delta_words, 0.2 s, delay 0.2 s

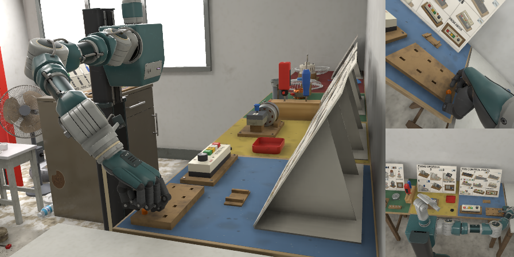R -118 365 764, 0 100 1, 95 0 -30, 10, tips 17 29 106, 17 65 108, 7 44 74, -10 40 66, -21 39 59. Camera 383, -1 24 97, 100 6 0

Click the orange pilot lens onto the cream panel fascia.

R down 1 close 7t500505500i500495500m500500500r500500499l500500500
